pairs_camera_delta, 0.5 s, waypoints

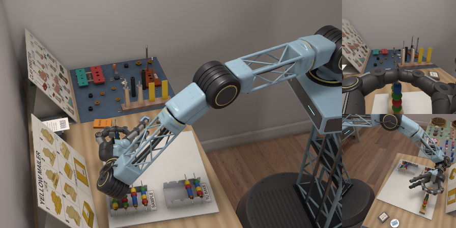R -203 53 1638, -6 -63 77, 100 -3 5, 0, tips 0 -12 158, 30 110 168, 0 6 160, -30 110 168. Camera 1228, 0 -77 -63

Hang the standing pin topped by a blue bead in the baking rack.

position x=+32 y=-13 z=-35 rotation rx=-10.0 ry=+4.7 rz=-0.6 grip=+1 thumb thumb_x=+0 thumb_y=+3 thumb_z=-2 index index_x=+0 index_y=-8 index_z=+4 middle middle_x=+0 middle_y=-6 middle_z=-3 ring ring_x=+0 ring_y=-9 ring_z=+6
